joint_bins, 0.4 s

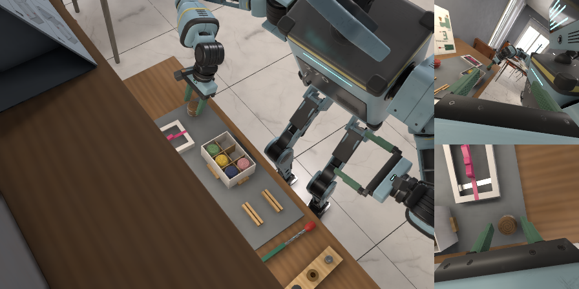R joints 108 74 -89 139 -117 81 76, 401 -307 60, 30 -4 -95, -15 -99 0, 58. L joints 47 40 18 128 -50 82 -12, 354 220 310, -1 -100 -7, -94 -2 34, 110. Torso joints 379. Camera 1011 357 1232, -40 -36 -84, -70 71 3

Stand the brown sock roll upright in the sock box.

128 128 128 128 128 128 128 41 128 128 128 128 128 128 128 255 128
